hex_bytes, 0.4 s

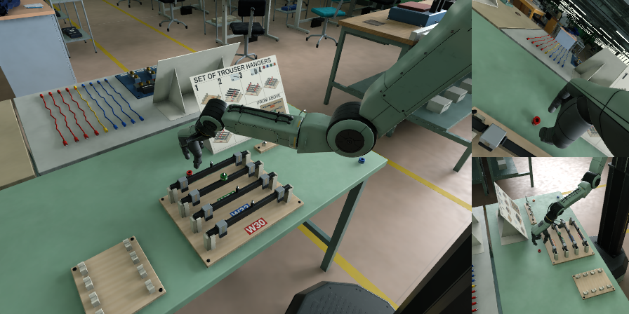R -136 632 753, -1 100 0, -60 0 80, 22, tips 19 27 148, 20 85 150, 8 52 89, -14 49 80. Base. Camera 709, 1 63 77, 100 -2 0

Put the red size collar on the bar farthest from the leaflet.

85B88CA418117E981DE3180183680081079F802800800800800800800800800800
